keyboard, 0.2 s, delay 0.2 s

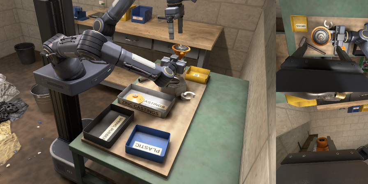R 223 428 975, 45 0 90, -90 -1 45, 34. L 192 310 986, 17 98 -10, -50 -1 -87, 101. Base. Camera 1501, 2 55 84, 100 -4 0

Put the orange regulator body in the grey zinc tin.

R> x34 L> d1 f1
